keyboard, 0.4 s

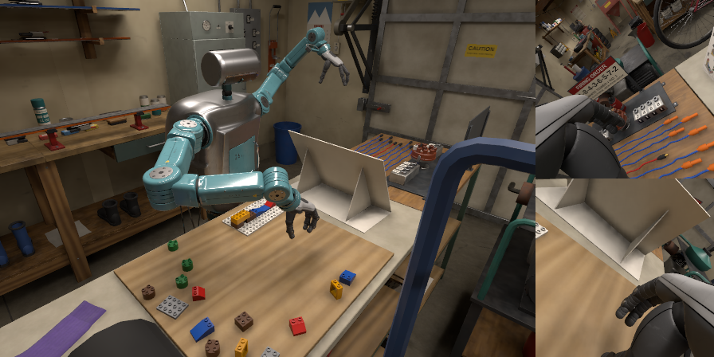R 99 554 755, 0 100 1, 81 -1 58, 44, tips 15 17 124, 24 76 125, 7 77 125. L 307 250 1507, 0 100 0, -89 0 46, 96, tips 15 12 123, 21 -106 124, 4 -106 125. Base. Camera 657, 0 45 89, 100 -1 0

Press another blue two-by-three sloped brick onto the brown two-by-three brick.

R> d31 r1 s25 e17
